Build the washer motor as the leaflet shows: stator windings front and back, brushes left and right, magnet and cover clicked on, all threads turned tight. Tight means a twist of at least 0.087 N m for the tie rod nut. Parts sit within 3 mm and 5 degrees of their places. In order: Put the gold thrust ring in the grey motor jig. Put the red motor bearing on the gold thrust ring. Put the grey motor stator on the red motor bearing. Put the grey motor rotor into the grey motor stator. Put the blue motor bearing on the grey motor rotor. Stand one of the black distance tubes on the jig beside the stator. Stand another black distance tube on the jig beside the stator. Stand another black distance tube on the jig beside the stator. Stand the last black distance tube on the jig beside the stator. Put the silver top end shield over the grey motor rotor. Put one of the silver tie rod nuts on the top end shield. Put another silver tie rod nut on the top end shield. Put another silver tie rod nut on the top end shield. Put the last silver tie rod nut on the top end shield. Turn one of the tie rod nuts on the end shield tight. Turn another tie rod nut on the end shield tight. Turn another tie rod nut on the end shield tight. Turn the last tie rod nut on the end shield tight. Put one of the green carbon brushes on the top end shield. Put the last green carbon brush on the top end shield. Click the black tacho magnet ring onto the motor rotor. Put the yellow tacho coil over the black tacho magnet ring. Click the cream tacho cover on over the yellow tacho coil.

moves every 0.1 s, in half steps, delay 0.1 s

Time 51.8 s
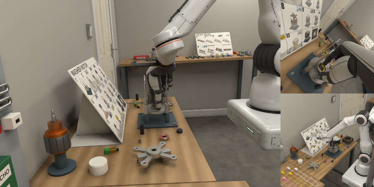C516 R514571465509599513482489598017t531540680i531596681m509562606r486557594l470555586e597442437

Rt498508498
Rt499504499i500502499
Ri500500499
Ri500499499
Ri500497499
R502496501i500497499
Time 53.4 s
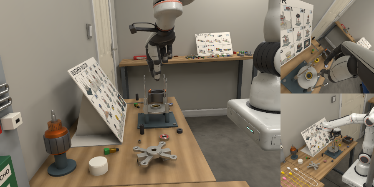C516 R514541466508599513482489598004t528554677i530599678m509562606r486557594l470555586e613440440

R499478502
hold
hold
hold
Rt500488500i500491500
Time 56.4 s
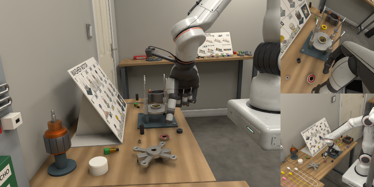C516 R523577434483596478520525595043t530493677i528554659m509562606r486557594l470555586e610440438

R486546505489506504500
R493522502
hold
hold
R497512498t501500500
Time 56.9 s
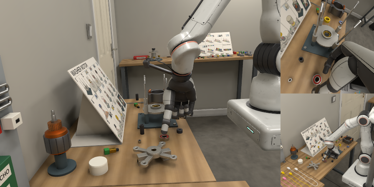C516 R521586434480594472523532592043t530493677i528554659m509562606r486557594l470555586e601441436

R494526495499500502500
R492530494
R495526494
R496520495
R500514497
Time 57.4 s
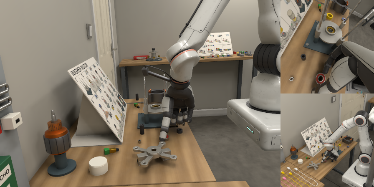C516 R519593433480594472523532592043t531493677i528554658m509562606r486557594l470555586e595443435

R500504500
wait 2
Rt498504500
Rt497508501
Rt498508501
Rt501506501
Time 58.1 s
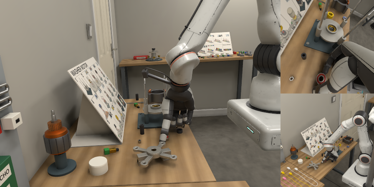C516 R519594432479594472523532592039t529497677i528554659m509562606r486557594l470555586e593443434

Rt500504500
Rt502503500
Rt503506499
Rt503511499
Rt503510500
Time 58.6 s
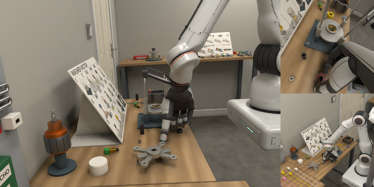C516 R519594432479594472523532592033t530504677i528554659m509562606r486557594l470555586e593443434

Ri500498499
Ri500496498
Rt500508500
Rt499508500i500495498
R500492500
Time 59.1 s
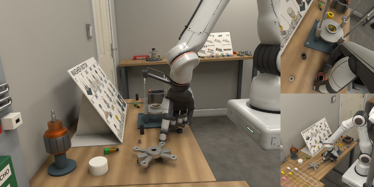C516 R519594432479594472523532592031t532506677i528556660m509562606r486557594l470555586e593443434

R500482500
R500476500
R502478501
R502486501
hold
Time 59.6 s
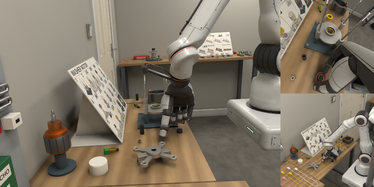C516 R519590432479594472523532592031t531507677i528556661m509562606r486557594l470555586e597442435

R499498502
hold
hold
hold
R507476498500496500500
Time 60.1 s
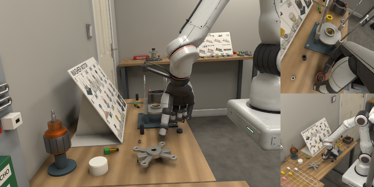C516 R519589433479594472523532592031t531507677i528556661m509562606r486557594l470555586e597442435

R514448495503492500500
R521422498506488502500
R523406502507484500500
R520396513506480499500
R514394525504478501500
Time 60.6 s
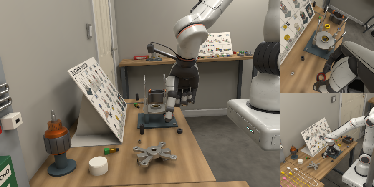C516 R523570432482595474512528595030t531507677i528556661m509562606r486557594l470555586e613440439

R510400537503476500500
R503404550502474501500
R490420567500474500500
R477436582498472499500
R464458593498472499500
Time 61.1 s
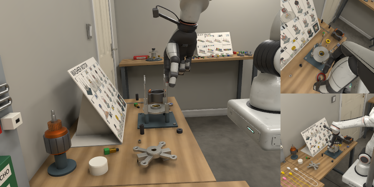C516 R523545446488595471488528595030t531507677i528556661m509562606r486557594l470555586e637442443

R457476598498472499500
R455490601498472499500
R456498599498474499500
R464508583498480499500
R476524557500488500500
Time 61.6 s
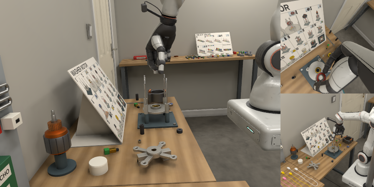C516 R512541472499594465464533588030t531507677i528556661m509562606r486557594l470555586e627440437

R489548529500494503500
R497566508
R501578498
R501582498
R501584498
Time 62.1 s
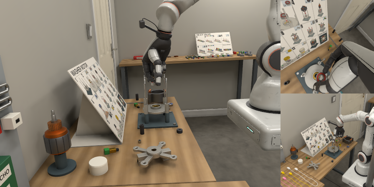C516 R510556477500593464460533586030t531507677i528556661m509562606r486557594l470555586e616440440

R500578500
R501566498
R503550500
R503526500
R503508500
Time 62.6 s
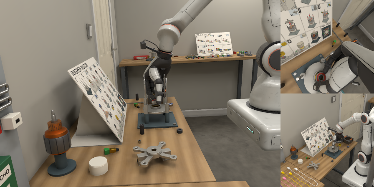C516 R510574477500593464461533586030t531507677i528556661m509562606r486557594l470555586e606440444

hold
hold
R500506500502500501500
R497512500
R500512500
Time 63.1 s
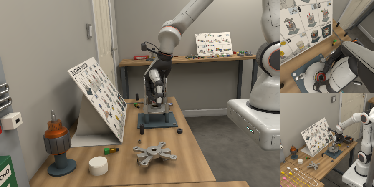C516 R510575477499594465460532586030t531507677i528556661m509562606r486557594l470555586e605441444

R500510500
hold
R502504501501500498500i500499498
hold
R501502498i500499498
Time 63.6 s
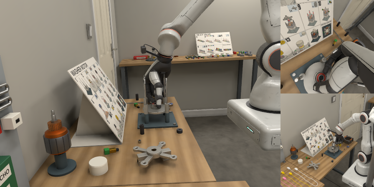C516 R510577477500594466460531586031t531506677i528555660m509562606r486557594l470555586e603441445

Rt501491499i500502502
Rt504489499i500500501
Rt505488499
Rt501490499
Rt498494500i500501502
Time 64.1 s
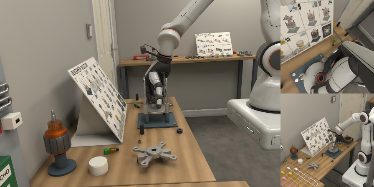C516 R510577477500594466460531586042t536494676i528555659m509562606r486557594l470555586e603441445

Rt497497500i500502502
Rt498500500i500503503
Rt499500500i500505504
Rt499497499i500507504
Rt499493498i500507504
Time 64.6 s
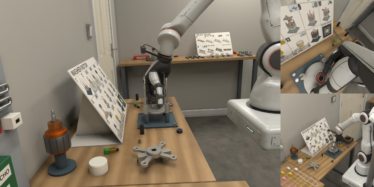C516 R510577477500594466460531586047t532489676i528555660m509562606r486557594l470555586e603441445

Rt500493498i500507504
Rt502496499
hold
R502500501t500505502i501506505
R500490503t499506502
R498474506
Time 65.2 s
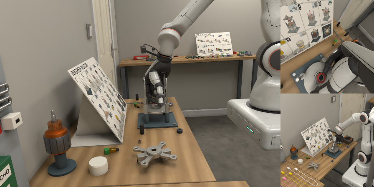C516 R510577477500594466460531586054t533483674i528556661m509562606r486557594l470555586e603441445

R499454504t500503500i500503503
R502434501t499504500i499498499
R500422500t498506501i499497499
R500420500t501506501i500497499
R501420498t501506501
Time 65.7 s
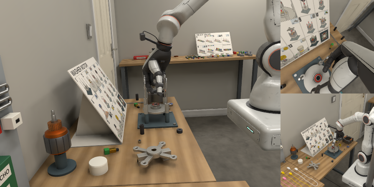C516 R509563478499594466461531587048t531492676i528560665m509562606r486557594l470555586e612440442

R500422500t499504501
R500434500t497503500
R500452500
R500476500
hold
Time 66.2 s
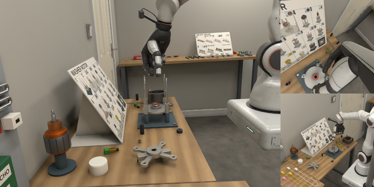C516 R509544478499594466461531587040t530499677i529558664m509562606r486557594l470555586e620440439

hold
hold
hold
Ri500504503m500500501
Rt498496501i501525513m499501516r500500504l501499501
Rt495491500i502555517m498514544r499501534l502496518
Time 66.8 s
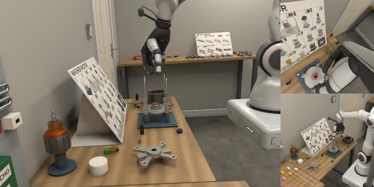C516 R509544478500594466460531586040t529499677i529559665m509562606r486557594l470555586e620440439

Rt493488499i501569510m497555565r496537571l498514553
Rt494490498i500559499m498582551r493577571l491559564
Ri499534495m499569523r498587538l487587539
Ri500515496m500533503l493568507
Rm500510500r502523497l499533492
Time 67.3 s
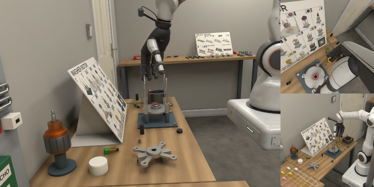C516 R509544478500594466460531586135t522485675i530644678m506639678r480627675l462610656e620440439

Rl501514493
R500502510502502501500t500505502i500498500m500496500r500496500l500502499
R497510530504508501500m500496499r500495500
R497520555508514499500m500496500r500495500
R497530578513518500500t500504500m500497500r500497500
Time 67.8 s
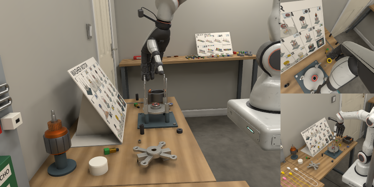C516 R509545481498594467463530588132t522488676i530638680m506644678r482645673l460642649e619440439

R502536588516520499500
R508538590517520497500i500507498
R515538591517520497500t500504501i500506498m500498500
R522540591520522497500t499500500i500508498m500499500
R525540591520522497500t500499500i500504498
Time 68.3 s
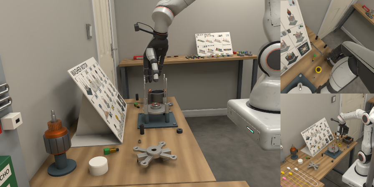C516 R510555505496598479480520596125t522493677i529638680m506641678r482642673l460641649e608440445

R525540591518522496500m500501500
R523540589518520493500t500499500
R523542584518520493500
R519540571516518495500
R515532551512512497500
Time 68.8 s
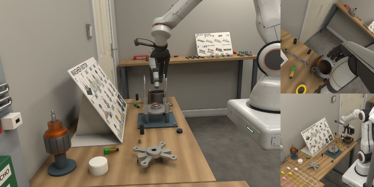C516 R516566530498600494500506600128t521492677i529642678m506641678r482642673l460641649e596443453

R508520526508506499500
R503506510
R502500501
hold
hold
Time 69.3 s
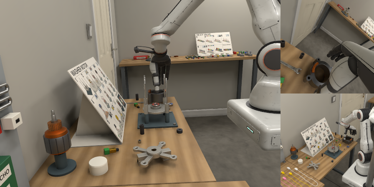C516 R518572537499600499506501600128t521492677i529642678m506641678r482642673l460641649e591445457

hold
hold
R501498498
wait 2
R501518498
R500536497
R500544497498500499500
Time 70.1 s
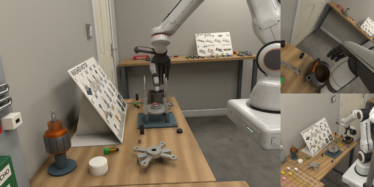C516 R518573537499600500506500600128t521492677i529642678m506641678r482642673l460641649e590445457

R500538500
R500528500
R501518498
R501508498
hold
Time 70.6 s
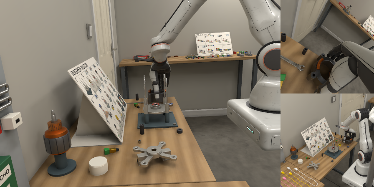C516 R518582537500600499506501600128t521492677i529642678m506641678r482642673l460641649e585448461

hold
hold
Rt500505500i500495500m500495500r500495500l500495502
Rt500511500i500489500m500489500r500489500l501491504
Rt500511500i500489500m500488500r500488500l501489504
Rt500510500i500489500m500488500r500488500l500490503
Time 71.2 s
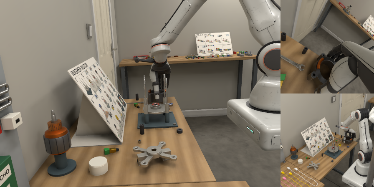C516 R518583537500600499506501600117t522498677i529635678m506636678r483636673l461634652e585448461

Rt500510500i500489500m500488500r500488500l499488501
Rt500510500i500489500m500488500r500488500l499493499
Rt500504500i500499500m500499500r499500500l499504498
Rt500519500i500494500m500497499r500499500
Rt501534498i500487500m500494499r500497500
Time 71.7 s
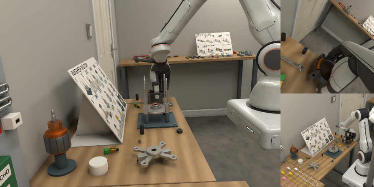C516 R518583537500600499506501600098t522504677i529624678m506623678r482622673l461619655e585448461

Rt501537498i500484500m500491499
Rt501538496i500480499m500488498l500499500
Rl500497500
Rt500537496m501487499
Rm501488499
hold
R501492498
R501478498
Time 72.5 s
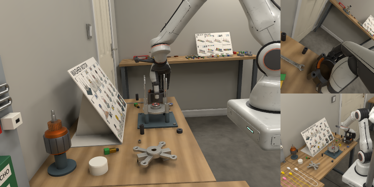C516 R518583537500600499506501600095t522508677i530624678m506625678r482624673l460622655e585448461

R502464501
R499452502
R500448500
hold
hold
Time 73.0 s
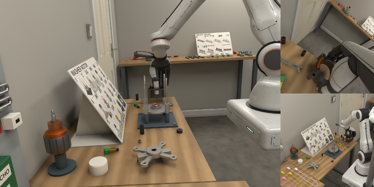C516 R518576537500600499506501600095t523508677i530624678m506625678r482624673l460622655e589446458

hold
hold
R500474483t499537496
R498456466
R496436448
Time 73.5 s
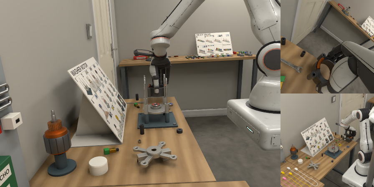C516 R518574536500600499506501600095t522508677i530624678m506625678r482624673l460622655e590446457

R497426433
R496422428498498499500
R496422428
R496420428497498500500
R496420425
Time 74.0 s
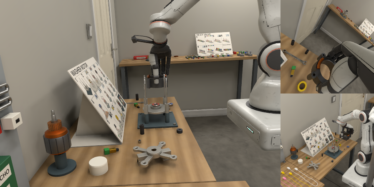C516 R517557519500600500505500600095t522508677i530624678m506625678r482624673l460622655e602441447

R496420425497496500500
R493422425
R493424425
R493430422497498498500
R489442414
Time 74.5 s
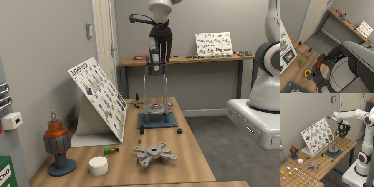C516 R515538498499600500504500600095t522508677i530624678m506625678r482624673l460622655e615440440

R486456408
R484478404497498500500
R485496412499496502500
R490508433
R495512456
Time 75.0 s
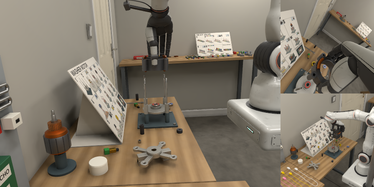C516 R511530474499600501502500600095t522508677i530624678m506625678r482624673l460622655e617440440

R499508482
hold
hold
R502490501
hold
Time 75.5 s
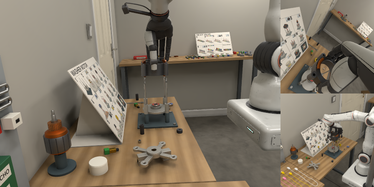C516 R510534468499600500501500600095t522508677i530624678m506625678r482624673l460622655e616440440

R502498501498500499500
R503506502
R503510502
R502508501
R500508500
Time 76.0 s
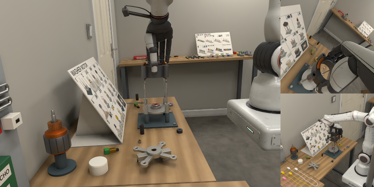C516 R511536468500600499501501600095t522508677i530624678m506625678r482624673l460622655e615440440

R502510501
R502522501
R503536500
R503546500
R502548501500500500500
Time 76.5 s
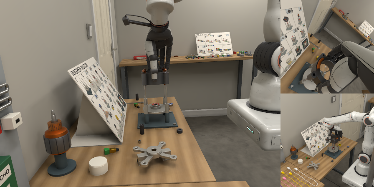C516 R510544468500600499501501600095t522508677i530624678m506625678r482624673l460622655e612440440

R502550501
R503546500
R503536500
R502522501
R500514500
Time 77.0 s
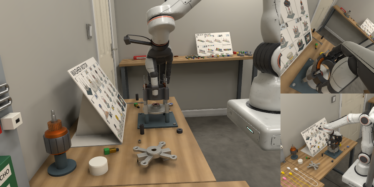C516 R511559468500600499502501600095t522508677i530624678m506625678r482624673l460622655e604441439

R503508500
R503500500
R502494501
hold
Rt499537496i499480499r501495500
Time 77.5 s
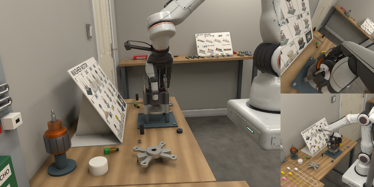C516 R510563468500600499502501600095t522508677i530624678m506625678r482624673l460622655e602441439

R502502501t499528498i499485500m501491499r501496500
Rt500509500i500495500m500497500r500499500
Rt501500500i500501500m500501500r499501500
Rt500499500i500501500m500501500r499502500l500502500
Rt500499500i500502500m500502500r500502500l500503500
Rt500499500i500502500m500503500r500503500l500503500
Rt500495500i500506500m500506500r500506500l501503500
Rt500492500i500508500m500507500r500509500l501508498
Rt500494500
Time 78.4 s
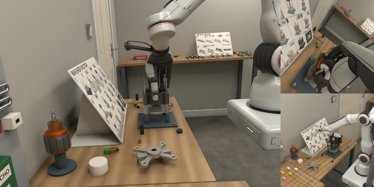C516 R510563468500600499502501600104t521503677i529629678m505629678r482628673l460626655e602441439

Rt500498500l500508497
hold
hold
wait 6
R500496500
R502486501
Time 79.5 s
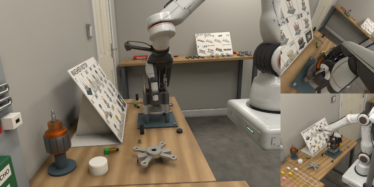C516 R510563468500600499502501600115t521498677i529635678m505634678r482635673l461636651e602441439

R502472501
R502452501
R500438500
R500432500
R502432501
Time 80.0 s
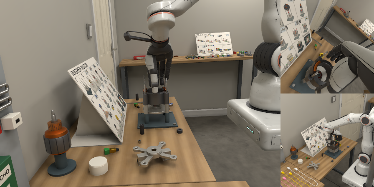C516 R510554468499600499502501600115t521498677i529635678m505634678r482635673l461636651e607440440

R502442501
R502460501
R500480500
hold
hold
